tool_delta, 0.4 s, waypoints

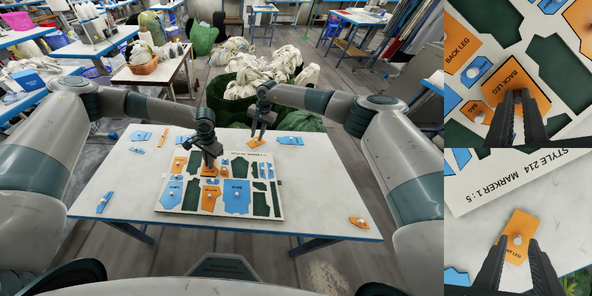R 183 577 583, 0 100 0, -79 0 62, 32. L -59 589 410, 0 100 0, -77 0 64, 13. Base. Head 4 49. Camera 627, 0 75 66, 100 0 0

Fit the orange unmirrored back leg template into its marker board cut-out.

R499499518500500500500 L502500504500500500487 B500500500 E500500
